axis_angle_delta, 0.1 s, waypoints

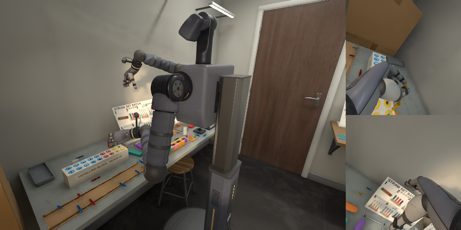R 586 38 438, 0 0 -100, 100 0 0, 96, tips 15 -12 123, 21 106 124, 4 106 125, -13 107 122, -28 104 102. L 496 254 184, 96 0 -29, 0 -100 0, 0, tips 15 -37 124, 16 -58 126, 7 -44 71, -9 -40 64, -21 -39 58. Base. Camera -343 685 603, 61 -73 -32, -76 -65 1

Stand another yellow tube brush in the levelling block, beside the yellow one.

right position: 0.0 0.0 0.0
left position: -0.1 0.0 -2.6; gripper: 0.0; thumb: 0.0 -0.4 -0.1; index: 0.1 0.3 -0.1; middle: 0.0 0.0 0.0; ring: 0.0 0.0 0.0; little: 0.0 0.0 0.0
